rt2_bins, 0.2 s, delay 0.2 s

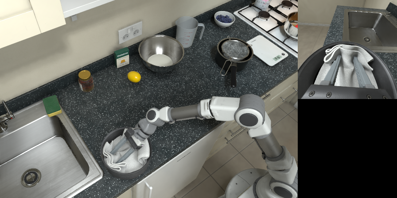R 493 461 49, 5 77 -64, 100 -7 0, 40. Camera 76 655 1059, 46 -38 -80, -59 -81 5

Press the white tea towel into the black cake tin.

0 127 115 135 90 131 129 128
